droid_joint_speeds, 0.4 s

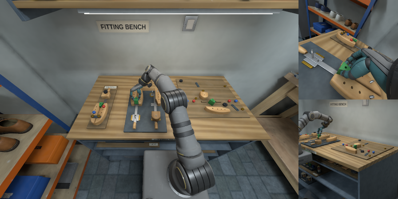R joints -17 51 -1 57 43 84 -77, 489 253 79, -36 0 -93, -1 100 1, 17, tips 13 22 104, 18 53 105, 3 50 105. Torso joints 474. Base. Head 0 49. Camera 18 159 623, 65 0 -76, 0 -100 0

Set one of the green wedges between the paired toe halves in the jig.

[0.00, -0.02, 0.00, 0.09, 0.00, -0.09, -0.07, 0.98, 0.000, 0.000, 0.000, 0.000, 0.000, 0.000, 0.000, 0.000, 0.000, 0.000, 0.000, 0.000, 0.000, 0.00, 0.00]
